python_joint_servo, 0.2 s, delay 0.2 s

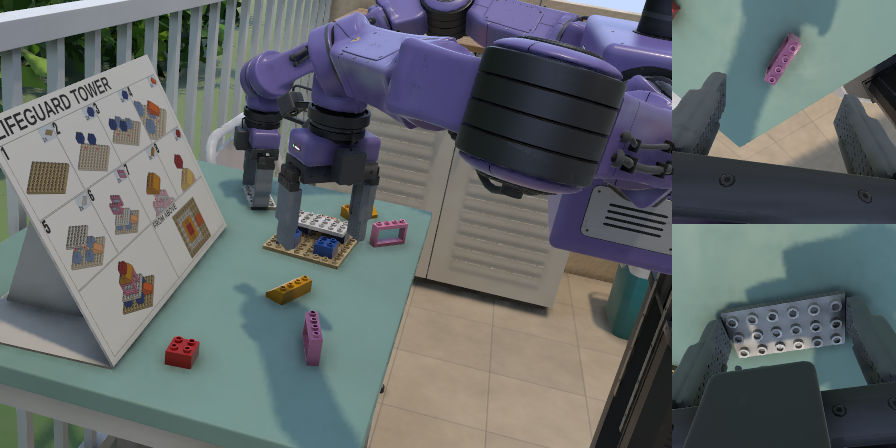R joints 101 19 46 63 -39 -71 20, 617 -183 22, 0 0 -100, 52 -85 0, 94. L joints 122 67 61 130 -50 -99 -136, 389 230 162, 0 0 -100, -71 -70 1, 86. Torso joints 690. Base. Camera 221 988 515, 18 -90 -40, -96 -26 14
right.servo_j([1.763, 0.328, 0.798, 1.103, -0.680, -1.246, 0.348])
right.gripper.move(0.094)
left.servo_j([2.126, 1.161, 1.061, 2.265, -0.865, -1.733, -2.367])
left.gripper.move(0.086)
torso.move(0.690)
base.move(0.000, 0.000, 0.000)

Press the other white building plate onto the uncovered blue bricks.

right.servo_j([1.759, 0.327, 0.797, 1.101, -0.683, -1.242, 0.346])
right.gripper.move(0.054)
